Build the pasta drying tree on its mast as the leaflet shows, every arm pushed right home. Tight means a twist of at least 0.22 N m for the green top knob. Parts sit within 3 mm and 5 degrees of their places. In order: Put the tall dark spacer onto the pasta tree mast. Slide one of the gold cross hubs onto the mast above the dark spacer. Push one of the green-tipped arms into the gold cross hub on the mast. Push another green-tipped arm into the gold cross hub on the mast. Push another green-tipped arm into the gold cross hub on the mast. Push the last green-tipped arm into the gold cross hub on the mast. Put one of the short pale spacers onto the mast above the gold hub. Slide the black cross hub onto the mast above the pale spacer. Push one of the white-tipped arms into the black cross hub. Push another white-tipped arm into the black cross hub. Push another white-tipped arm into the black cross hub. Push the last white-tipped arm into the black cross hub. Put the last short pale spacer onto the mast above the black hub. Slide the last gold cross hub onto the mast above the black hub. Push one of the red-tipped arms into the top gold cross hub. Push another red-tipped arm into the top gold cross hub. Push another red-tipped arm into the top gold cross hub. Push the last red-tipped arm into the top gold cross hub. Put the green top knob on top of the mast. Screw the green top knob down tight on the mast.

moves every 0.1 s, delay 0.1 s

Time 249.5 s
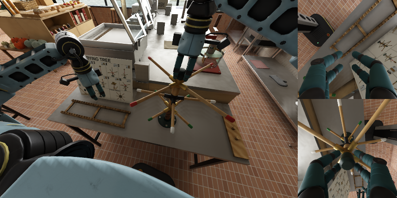C551 R528555326500600500482500402031t518477631i519524631m481523631r481477631e576523271 L437589332500600500446500584021t518518631i519481631m481481631r481519631e381552283

R500500498500454500500t500506500i500495500m500495500r500504500
R501500499500466500500
R501501499500478500500t500506500i500495500m500495500r500504500
Rt500506500i500495500m500495500r500504500
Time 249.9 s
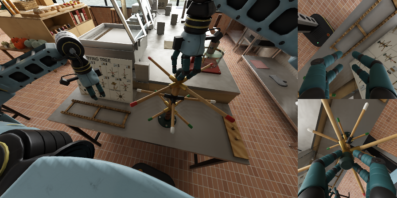C551 R528556326500600499529499404021t518482631i519519631m481519631r481480631e576524272 L437589332500600500446500584021t518518631i519481631m481481631r481519631e381552283

Rt500506500i500495500m500495500r500499500
Rt500506500i500495500m500495500r500499500
Rt500502499i500495500m500501500
Rt500501499i500495500m500501500
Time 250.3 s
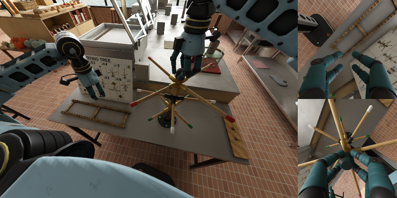C551 R528556326500600500532499405012t519486632i519514631m481516632r481479631e576524272 L437589331500600500446500584021t518518631i519481631m481481631r481519631e381552283

R501499498501512500500i500495500
R501499498501534500500i500499500m500498500e499495498
R501499498500553500500t500514494i500483491m500480491r500519493
R500499498500564500500t500525487i500468478m500464479r500536481
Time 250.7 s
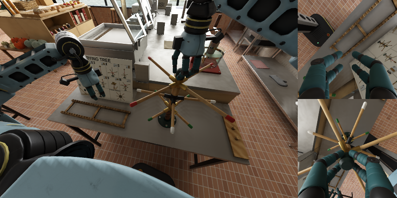C551 R528556326500600500500500400005t519488631i519509631m481517632r481481631e577523271 L437589332500600500446500584021t518518631i519481631m481481631r481519631e380552283

R500499498500566500500t500530480i500460466m500455465r500544469e498492497
R500499499500567500500t499526483i500464469m500456467r500542470
R501498499500567500500t499522485
R501498500500567500500t499518488i500465470m500458468e496490496
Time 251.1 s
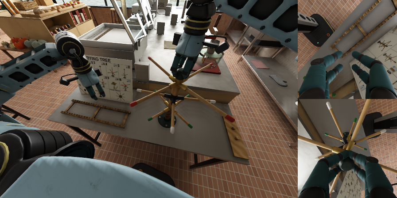C551 R528556326500600500428500431000t520498626i519505628m481514630r481483630e577521271 L437589332500600500446500584021t518518631i519481631m481481631r481519631e381552284

R502498500500567500500
R502498500500567500500
R503498500500568500500e495490496
R503498500500568500500
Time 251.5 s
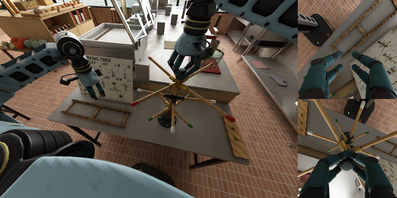C551 R528556326500600500400500505000t520498626i519506629m481514630r481483630e577517269 L437589332500600500446500584021t518518631i519481631m481481631r481519631e381552284

R504498500500567499500
R504498499500567500500e494489495
R505498499500567500500e494488494
R505498499500567500500e494488494
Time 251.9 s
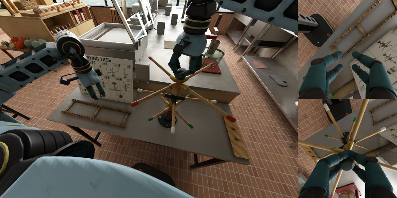C551 R528556326500600500436500576000t520499626i519506629m481514630r481484630e575513266 L437589332500600500446500584021t518518631i519481631m481481631r481519631e382552283

R505498498500567500500e494489495
R505498498500567500500r500541471e493489495
R505498497500568500500e493489494
R505498496500568500500e492490494
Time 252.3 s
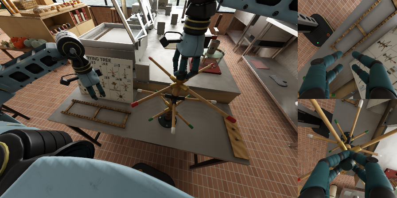C551 R528556326500600500512500599000t520499625i519506629m481514630r481484630e573510264 L437589331500600500446500584021t518518631i519481631m481481631r481519631e382552283

R505498496500567500500e492490494
R505498495500567500500e491490494
R504498495500567500500e490489493
R504498495500567500500i500463468e491492495
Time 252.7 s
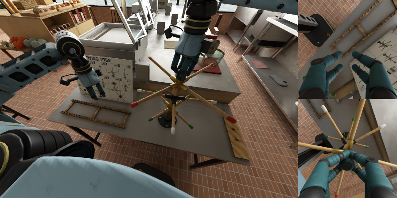C551 R528556326500600500580500559000t520499625i519506629m481514630r481483630e570506261 L437589331500600499446500584021t518518631i519481631m481481631r481519631e381552282

R503498494501567500500i500464469e494495497
R503498494501567500500e499500501
R502498494500567500500
R502498495500567500500
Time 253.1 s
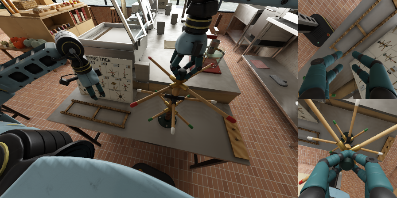C551 R528556326500600500598500482000t520499626i519506629m481514630r481483630e569504260 L437589331500600500446500584021t518518631i519481631m481481631r481519631e381552282

R501498495500555500500t499514491i500467473m500462473r500538475
R500498495500534500500t499501499i500485489m500478488r500524489
Rt499485505i500508500m500500499r500502499
R500498496t499479506i500517502m500509501r500494501
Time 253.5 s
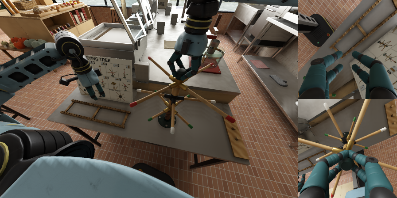C551 R528556326499600500577500437000t520496626i519505628m481514630r481481630e568503260 L437589331500600500446500584021t518518631i519481631m481481631r481519631e380552282

R499498496500488499500t499477505i500521503m500511501
R499498497500465499500t498480503i500520503m500511501r500495501e502505504
R500499499500445500500t498492501i500508501m500504501
R502500500500435500500t499501500i500501500r500499500e508510507
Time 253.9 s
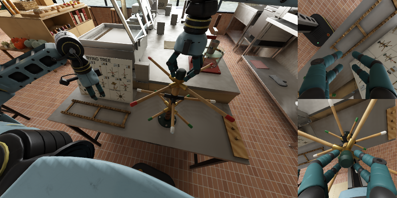C551 R528555326500600500594500465038t519472632i519526631m481525631r481476631e569505262 L437589332500600500446500584021t518518631i519481631m481481631r481519631e381552283

R502501500500433500500t500505500i500497500m500499500r500501500
R501500499500433500500
R500499498500433501500e507512507
R500499498500433501500
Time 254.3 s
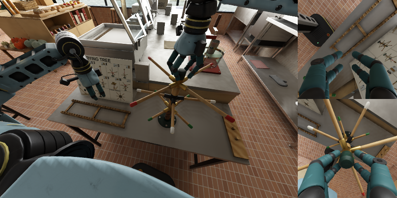C551 R528556326500600500589500545031t519477632i519524631m481524631r481477631e572509264 L437589332500600500446500584021t518518631i519481631m481481631r481519631e381552283

R501500498500434500500
R501500498500434500500e505511506
R501500498500434500500
R501499499500433500500e503509506
